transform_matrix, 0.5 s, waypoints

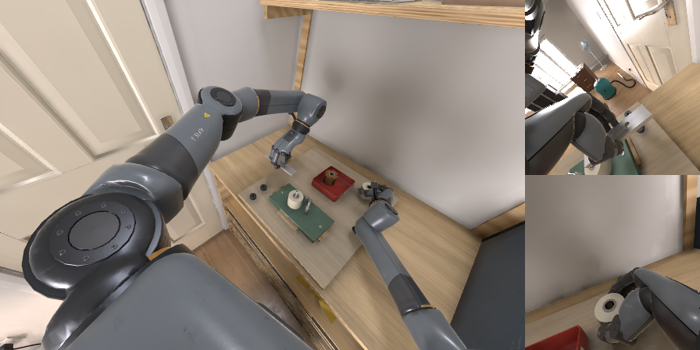R 742 -82 59, 61 54 -58, 66 -75 0, 48, tips 16 12 124, 26 76 125, 6 78 124, -13 40 65. L 573 258 174, -4 1 -100, 95 -30 -4, 22, tips 17 -27 123, 25 -66 125, 6 -65 124, -14 -43 56. Base. Camera 117 44 639, 57 37 -73, 55 -84 0
right matrix: 0.434 0.665 0.608 0.742 0.390 -0.747 0.538 -0.082 0.812 0.004 -0.584 0.059; gripper: 0.048; thumb: 0.016 0.012 0.124; index: 0.026 0.076 0.125; middle: 0.006 0.078 0.124; ring: -0.013 0.040 0.065
left matrix: 0.305 0.951 -0.042 0.573 0.952 -0.305 0.014 0.258 0.000 -0.044 -0.999 0.174; gripper: 0.022; thumb: 0.017 -0.027 0.123; index: 0.025 -0.066 0.125; middle: 0.006 -0.065 0.124; ring: -0.014 -0.043 0.056
base: 0.000 0.000 0.000

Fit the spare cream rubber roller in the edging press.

right matrix: 0.434 0.665 0.609 0.742 0.390 -0.747 0.538 -0.083 0.812 0.004 -0.583 0.091; gripper: 0.033; thumb: 0.019 0.046 0.116; index: 0.024 0.057 0.121; middle: 0.006 0.061 0.120; ring: -0.013 0.040 0.060
left matrix: 0.313 0.949 -0.038 0.573 0.950 -0.312 0.014 0.258 0.001 -0.040 -0.999 0.175; gripper: 0.008; thumb: 0.019 -0.052 0.115; index: 0.024 -0.053 0.120; middle: 0.006 -0.055 0.120; ring: -0.013 -0.043 0.056
base: 0.000 0.000 -0.001
